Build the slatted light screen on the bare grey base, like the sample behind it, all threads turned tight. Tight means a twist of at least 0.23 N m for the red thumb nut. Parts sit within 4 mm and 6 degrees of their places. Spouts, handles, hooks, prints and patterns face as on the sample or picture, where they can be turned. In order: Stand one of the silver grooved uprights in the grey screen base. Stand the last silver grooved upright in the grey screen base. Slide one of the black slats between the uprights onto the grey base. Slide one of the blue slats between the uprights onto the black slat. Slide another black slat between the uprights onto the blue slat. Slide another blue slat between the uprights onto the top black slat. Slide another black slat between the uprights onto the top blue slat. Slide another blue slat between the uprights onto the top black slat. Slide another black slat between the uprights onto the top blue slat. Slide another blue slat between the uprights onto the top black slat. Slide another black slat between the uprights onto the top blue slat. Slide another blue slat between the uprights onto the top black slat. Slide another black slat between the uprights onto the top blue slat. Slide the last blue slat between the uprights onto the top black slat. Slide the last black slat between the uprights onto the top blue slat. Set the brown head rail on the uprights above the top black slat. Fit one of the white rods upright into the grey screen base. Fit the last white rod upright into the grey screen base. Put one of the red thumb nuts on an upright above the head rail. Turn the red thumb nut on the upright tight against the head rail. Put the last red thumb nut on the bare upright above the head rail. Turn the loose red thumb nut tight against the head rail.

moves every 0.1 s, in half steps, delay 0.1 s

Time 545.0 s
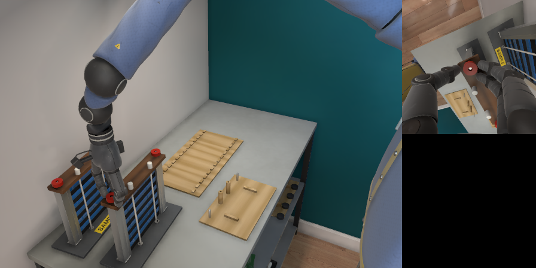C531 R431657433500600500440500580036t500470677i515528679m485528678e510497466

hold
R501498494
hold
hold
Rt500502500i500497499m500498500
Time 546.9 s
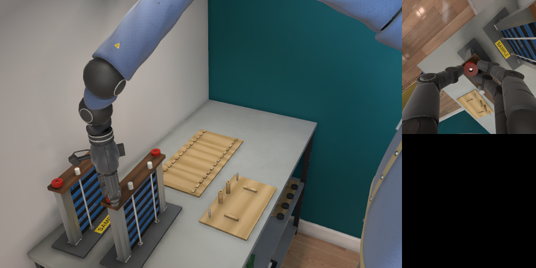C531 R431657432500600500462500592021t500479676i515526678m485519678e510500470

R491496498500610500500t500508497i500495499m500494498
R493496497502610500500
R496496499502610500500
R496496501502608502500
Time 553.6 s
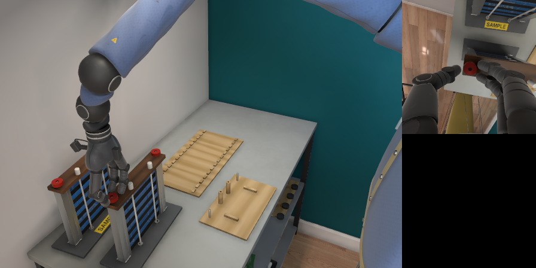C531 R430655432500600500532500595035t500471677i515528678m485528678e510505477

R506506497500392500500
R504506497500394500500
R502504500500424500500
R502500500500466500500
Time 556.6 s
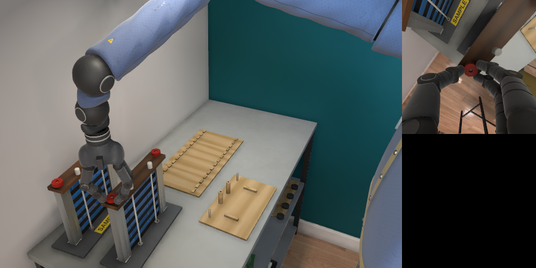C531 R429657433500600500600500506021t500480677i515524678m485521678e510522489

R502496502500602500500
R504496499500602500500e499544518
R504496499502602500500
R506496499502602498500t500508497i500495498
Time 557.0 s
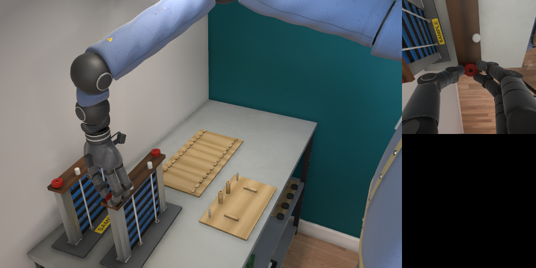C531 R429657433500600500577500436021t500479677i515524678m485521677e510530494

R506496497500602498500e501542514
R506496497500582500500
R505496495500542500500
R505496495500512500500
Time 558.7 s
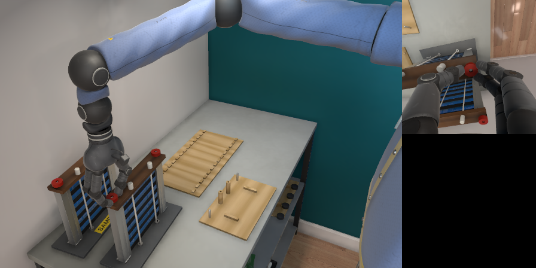C531 R430657434500600500438500422021t500480676i515524678m485521678e512547500

R502494491500578500500
R502494489500592500500e498514498
R502496489500590500500e497492494
R503496485500592500500e494500491
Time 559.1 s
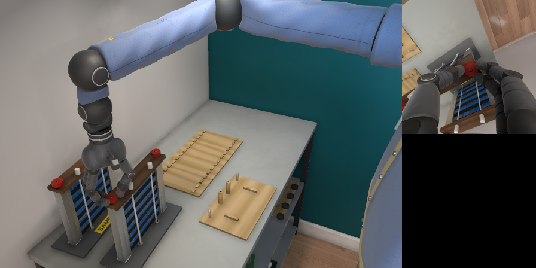C531 R431657434500600500410500456021t500479677i515524677m485521677e512549501

R501494484500592500500
R498496490500566500500
R499496494500528500500t500508497i500498500m500493499
hold
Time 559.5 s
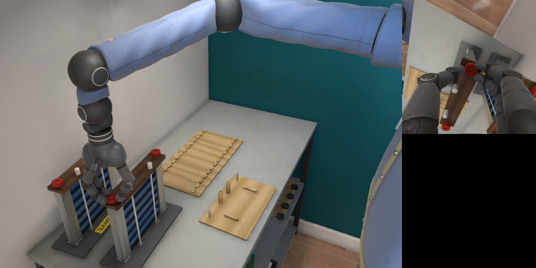C531 R431657433500600500401500515020t500480676i515522677m485522677e511551500

hold
Rt500507498i500499500m500493498
Rt500503499i500500499m500497499
Rt500499500i500501500m500501500
Rt500498500i500502500m500502500
R502498498t500497500i500503500m500503500
Rt500496500i500505500m500504500
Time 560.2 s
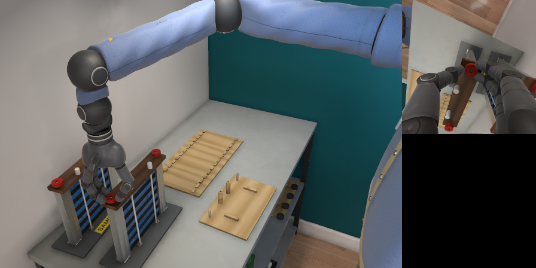C531 R431657433500600500401500517022t500479677i515522678m485524678e511551500

Rt500493500i500507500m500505500
Ri500507500
Ri500503501m500501500
Ri500499501
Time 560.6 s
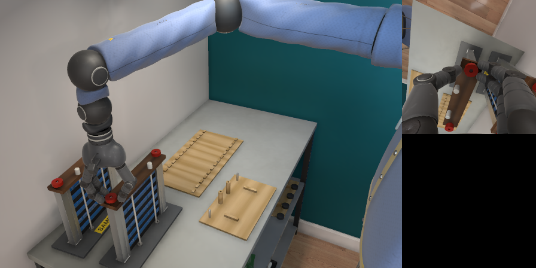C531 R431657433500600500402500517033t500473677i515528678m485528678e512551500

R501496496500498500500i500498500
R501494496500480500500e496470491
R502490498500460500500e497434486
R502488500500448500500e495416476
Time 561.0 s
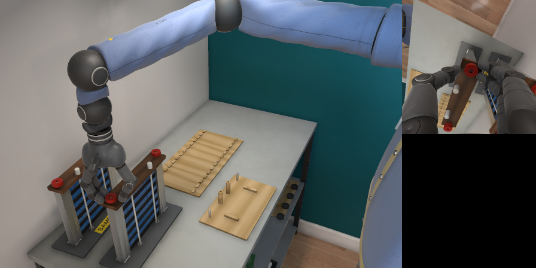C531 R431657433500600500401500512035t500471677i515529678m485529678e511549500

R502494500500444500500e497420474
R500500500500444500500e498442478
R500504500500446500500
R500504500500464500500
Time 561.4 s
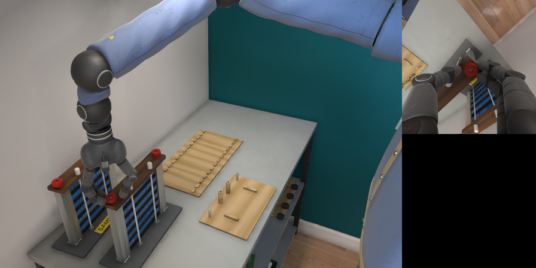C531 R431656433500600500404500472035t500471677i515528678m485528678e511532495

R502502500500486500500
R502498498
hold
Rt500503500i500498500m500497500
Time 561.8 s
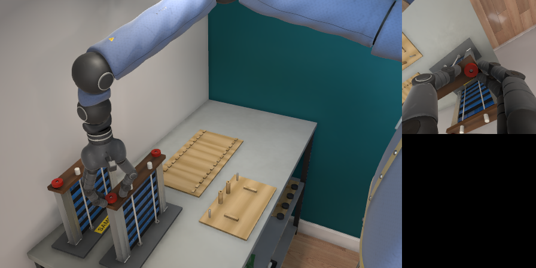C531 R431657433500600500410500456035t500471677i515528678m485528678e511530494

R501498496500500500500t500505500i500495500m500494500
R499498496t500505500
Rt500505500i500495500m500494500
Rt500505500i500495500m500499500
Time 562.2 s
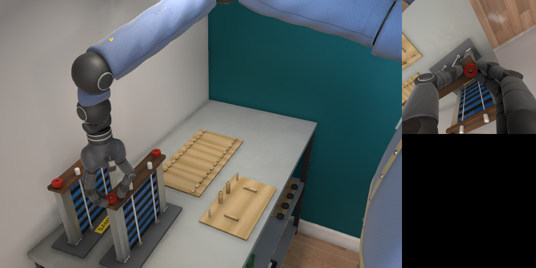C531 R430657433500600500410500457027t500475677i515525678m485524678e511530494

Rt500501500i500495500
R502502498t500508497i500494498m500492497
Rt500517492i500487495m500484494
Rt500522490i500484493m500481493
R502500498500508500500t500524489i500482493m500480492
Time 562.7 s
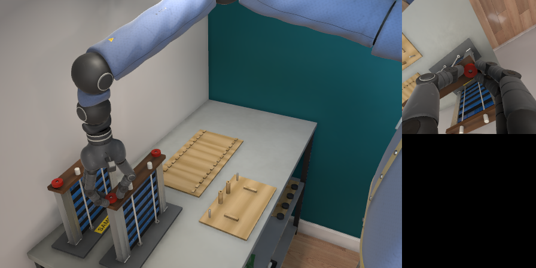C531 R430657433500600500410500457022t500478676i515522678m485522678e511531494

R501498496500516500500t500526488i500481493m500478492
R501498496500524500500t500527487i500480492m500477491
R501498496500530500500
R502498498500522500500
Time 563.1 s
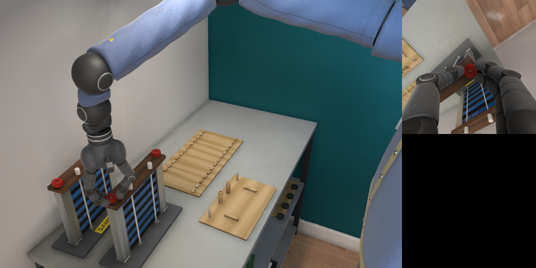C531 R430657433500600499406500466020t500479676i515520677m485522678e511532495

hold
hold
R502498498502516500500e497504496
R502498498502528500500
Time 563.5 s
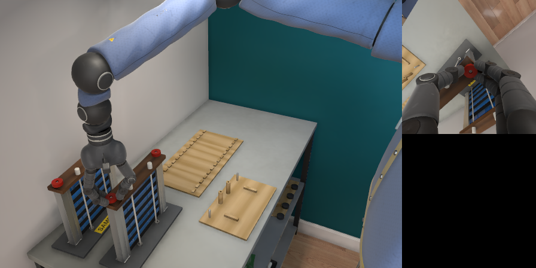C531 R430657433500600499403500474019t500479676i515520677m485522678e511534496

R502498498500522500500
Ri500483493m500475490
hold
hold
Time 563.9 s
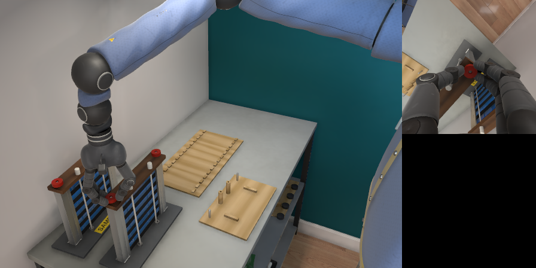C531 R430657432500600499401500486019t500480675i515518677m485523678e511534496

R502498500502516498500
R502498500502528498500
R502498500500522500500
hold
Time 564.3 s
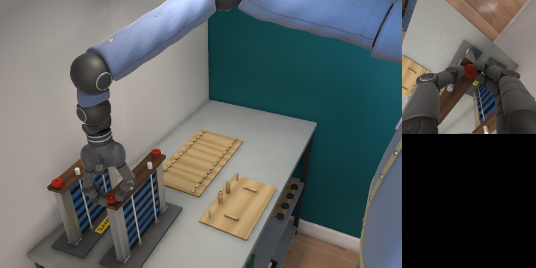C531 R430657432500600500400500492018t500480675i515518677m485523678e511535496

hold
Rt500519492i500489496m500479493
Rt500507498i500496499m500493498
Rt500499500i500501500m500501500
Rt500498500i500502500m500502500
Rt500497500i500503500m500502500
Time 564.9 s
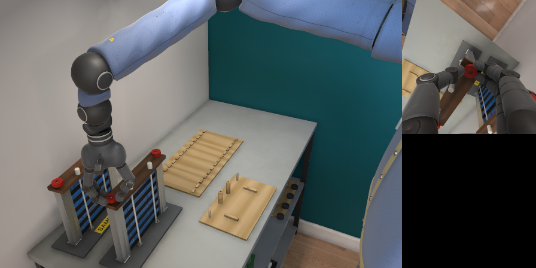C531 R430657432500600499400500498021t500479676i515519677m485525678e511536497

Rt500496500i500504500m500503500
Rt500495500i500507500m500503500
Rt500495501i500508501m500504500
Ri500507501
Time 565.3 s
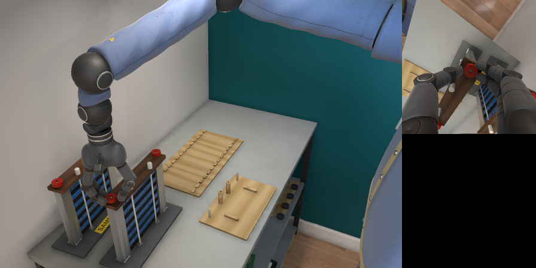C531 R430657433500600499400500499027t500475676i515522677m485527678e511536497

Ri500502501
Rt500499500
Rt500499500
hold
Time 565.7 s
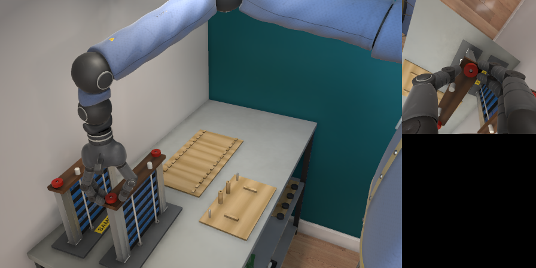C531 R430657433500600499400500499036t500471677i515529678m485530678e511536497

hold
Rt500491500i500508500m500511501
Rt500487500i500512500m500517500
Rm500518500
Rm500505500
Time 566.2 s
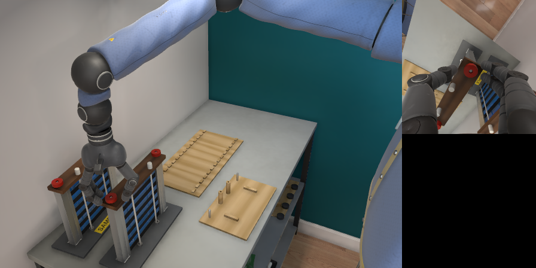C531 R430657433500600499400500499056t500461677i515537678m485542678e511536497

Rm500497500
hold
R501488496m500496500
R501472496
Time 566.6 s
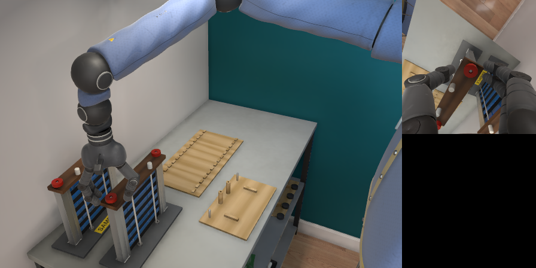C531 R430657433500600499400500499061t500458677i515540678m485542678e511536497

R504450497e503468495
R507432495e508434488
R520418490e514420489
R537416483e523430502
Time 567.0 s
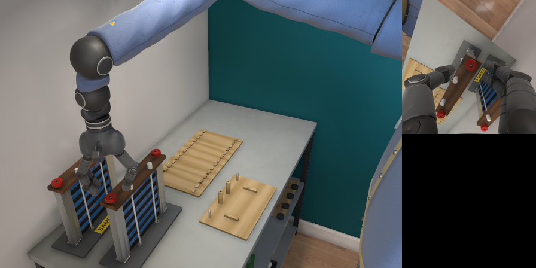C531 R431646432500600500400500499060t500458677i515540678m485541678e513528496

R549420480
R550426482e524452510
R542438484e522442498
R532454486e517446491
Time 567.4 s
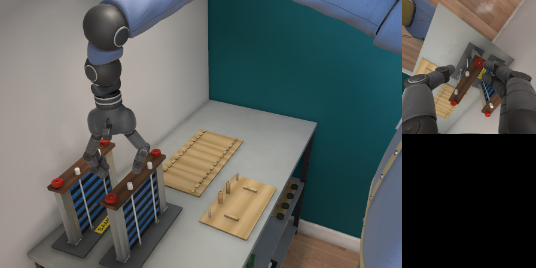C531 R440631429499600500400499499060t500458677i515540678m485541678e519513498

R520472488e509470492
R509486492
R502496498
hold
